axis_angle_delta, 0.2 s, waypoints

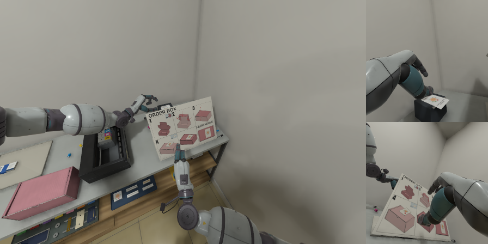R 479 26 135, 93 14 -35, 36 -6 93, 53, tips 21 7 153, 21 108 155, 9 54 93. L 843 193 187, 49 -70 -52, -66 9 -74, 22, tips 22 -29 153, 23 -87 155, 9 -55 93. Base. Head 0 45. Camera 150 0 698, 71 0 -70, 0 -100 0

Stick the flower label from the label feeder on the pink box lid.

right position: 0.0 0.0 0.1; rotation: 0.15 -0.97 0.21 0.1; gripper: 5.3; thumb: 0.0 0.0 0.0; index: 0.1 0.0 0.0; middle: 0.0 0.0 0.0
left position: 0.2 -2.7 -2.4; rotation: -0.23 -0.56 0.79 0.9; gripper: 2.1; thumb: 0.0 0.0 0.0; index: 0.0 0.0 0.0; middle: 0.0 0.0 0.0
base: 0.0 0.0 0.0
